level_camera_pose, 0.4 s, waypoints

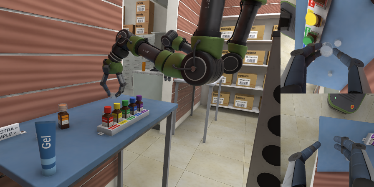R 177 146 1125, -2 100 -6, -30 -7 -95, 34, tips 0 -26 145, 12 25 147, -12 25 147. L -113 180 810, 4 100 -1, -96 4 28, 23, tips 0 20 144, 12 -21 146, -12 -20 146. Base. Camera 1091, 1 22 98, 100 -4 0
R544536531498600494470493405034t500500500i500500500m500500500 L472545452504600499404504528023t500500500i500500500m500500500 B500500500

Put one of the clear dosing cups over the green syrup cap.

Ri500501500 L485543446505600499404505528009t500490497i500509497m500509497
